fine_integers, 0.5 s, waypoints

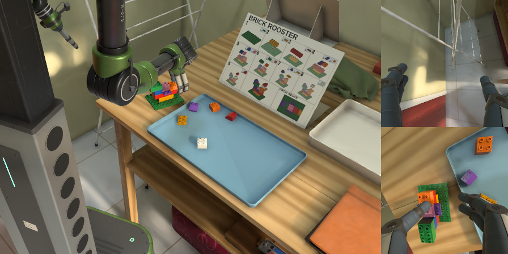R 458 -209 99, 23 0 -97, -64 -75 -16, 49, tips 0 -34 146, 12 32 146, -12 33 146. L 487 281 194, 66 10 -74, -42 -78 -47, 126, tips 0 75 145, 12 -74 147, -12 -74 147. Base. Camera -657 -661 951, 71 25 -66, 36 -93 4
45777,-20897,9853,-28413,10769,-3349,4947,0,-3403,14566,1152,3240,14645,-1151,3268,14620,48690,28108,19365,-25327,8396,-9144,12610,0,7517,14544,1151,-7408,14653,-1152,-7408,14653,0,0,0

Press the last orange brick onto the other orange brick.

48428,-34015,5414,-28854,11918,-2042,4882,0,-3395,14572,1151,3234,14638,-1151,3281,14613,48778,28097,19320,-25317,8394,-9141,12610,0,7520,14542,1152,-7410,14652,-1152,-7410,14652,-14,-2,-3
